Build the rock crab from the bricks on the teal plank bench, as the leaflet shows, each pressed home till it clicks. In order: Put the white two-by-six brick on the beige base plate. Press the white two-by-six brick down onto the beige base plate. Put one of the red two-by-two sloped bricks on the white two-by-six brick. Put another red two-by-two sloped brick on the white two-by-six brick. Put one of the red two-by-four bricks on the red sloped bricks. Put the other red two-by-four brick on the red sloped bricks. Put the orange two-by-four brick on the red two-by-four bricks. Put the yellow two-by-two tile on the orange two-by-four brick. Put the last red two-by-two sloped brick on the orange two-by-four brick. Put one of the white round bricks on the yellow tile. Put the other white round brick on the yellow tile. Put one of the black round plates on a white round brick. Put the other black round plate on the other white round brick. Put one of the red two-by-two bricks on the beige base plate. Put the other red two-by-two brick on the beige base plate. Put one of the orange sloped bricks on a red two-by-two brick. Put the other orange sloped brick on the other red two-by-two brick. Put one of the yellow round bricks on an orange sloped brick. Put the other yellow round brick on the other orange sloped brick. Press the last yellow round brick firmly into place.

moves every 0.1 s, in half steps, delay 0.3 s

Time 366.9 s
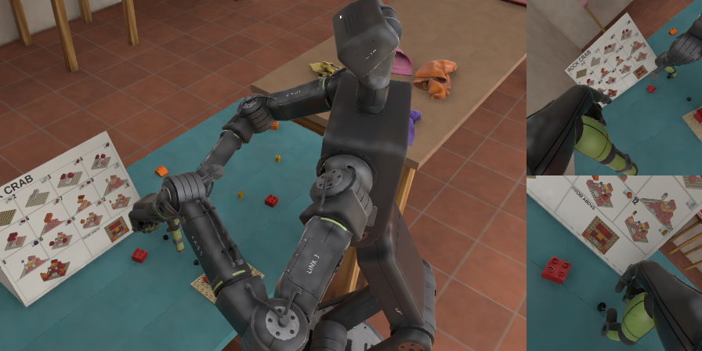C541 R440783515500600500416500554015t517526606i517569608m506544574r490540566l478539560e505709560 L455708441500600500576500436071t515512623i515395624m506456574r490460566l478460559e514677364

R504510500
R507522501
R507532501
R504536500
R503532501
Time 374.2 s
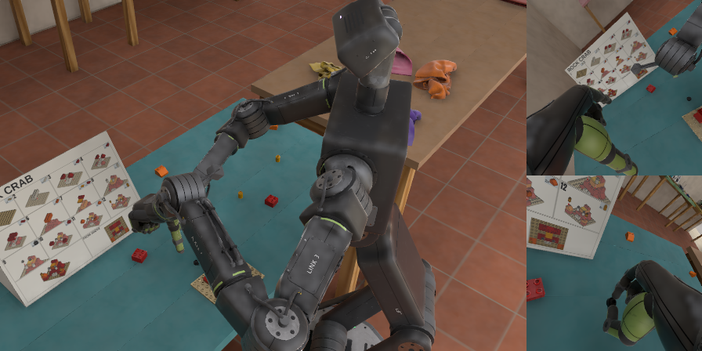C541 R452770509499600500471500596005t516530606i519556608m506545562r490543556l478542551e501706549 L455708441500600500576500436071t515512623i515395624m506456574r490460566l478460559e514677364

R553492472499574498500e493480456
R551492469500574500500e495480460
R548492466500574500500e497484463
R545494465499574498500e500494470
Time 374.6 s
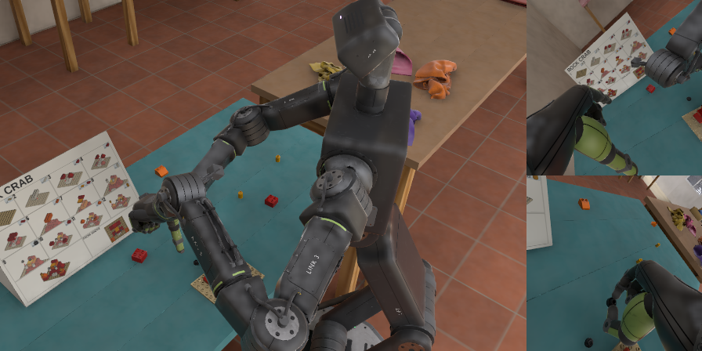C541 R464768503499600500529500596005t516530606i518556608m506545562r490543556l478542551e500703538 L455708441500600500576500436071t515512623i515395624m506456574r490460566l478460559e514678364

R543494462499576498500e504504478
R543494457499574498500e504504487
R540494455499574498500e500496496
R536492452498574501500e498500505
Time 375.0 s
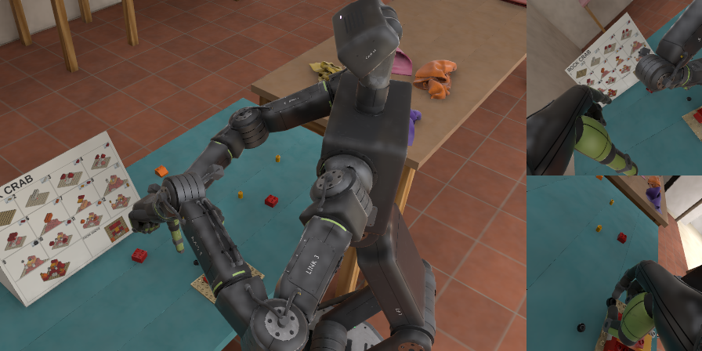C541 R473767495500600501576499565005t516530606i519556608m506545562r490543556l478542551e500702532 L455708441500600500576500436071t515512623i515395624m506456574r490460566l478460559e513677364

R534492449498574501500e504512512
R534494444497574499500e501508515
R534496440497574499500e500510518
R533500438500572500500
